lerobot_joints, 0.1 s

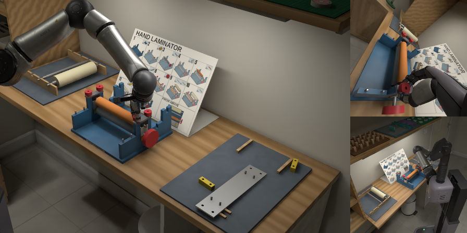R joints 146 49 -101 95 -107 89 27, 78 -554 1003, -1 -1 -100, 98 17 -1, 19, tips 12 23 104, 21 55 106, 5 55 105, -8 34 49. Torso joints 816. Base. Camera -1134 -585 1779, 84 -7 -54, -6 -100 2
{"j1.pos": 145.6, "j2.pos": 49.1, "j3.pos": -101.5, "j4.pos": 94.8, "j5.pos": -106.9, "j6.pos": 88.7, "j7.pos": 27.3, "grip.pos": 24, "thumb_x.pos": 12.1, "thumb_y.pos": 22.5, "thumb_z.pos": 104.5, "index_x.pos": 20.5, "index_y.pos": 54.5, "index_z.pos": 105.6, "middle_x.pos": 4.7, "middle_y.pos": 54.7, "middle_z.pos": 104.9, "ring_x.pos": -8.1, "ring_y.pos": 34.2, "ring_z.pos": 48.9, "t1.pos": 816.2, "forward.pos": 0.0, "left.pos": 0.0, "turn_left.pos": 0.0}

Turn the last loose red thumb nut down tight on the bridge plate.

{"j1.pos": 144.7, "j2.pos": 41.2, "j3.pos": -101.7, "j4.pos": 112.3, "j5.pos": -87.8, "j6.pos": 74.4, "j7.pos": 46.3, "grip.pos": 5, "thumb_x.pos": 15.1, "thumb_y.pos": 35.5, "thumb_z.pos": 100.5, "index_x.pos": 18.5, "index_y.pos": 47.6, "index_z.pos": 103.6, "middle_x.pos": 4.7, "middle_y.pos": 50.7, "middle_z.pos": 102.9, "ring_x.pos": -8.1, "ring_y.pos": 35.2, "ring_z.pos": 46.9, "t1.pos": 815.3, "forward.pos": 0.0, "left.pos": -0.1, "turn_left.pos": 0.0}
